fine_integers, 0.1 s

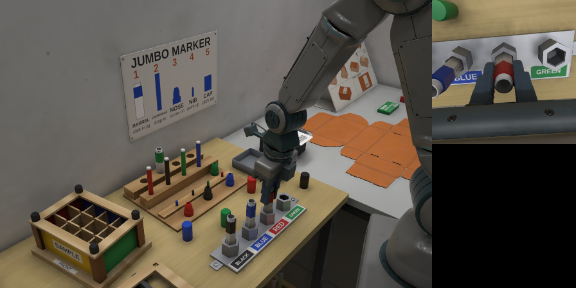R 402 -85 75, 10 -2 -99, -30 -95 -1, 20. Camera 204 667 652, 36 -79 -49, -91 -41 0
40185,-8470,7461,30926,-4771,1625,2032

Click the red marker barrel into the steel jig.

40200,-8461,7653,30892,-4761,1502,3632
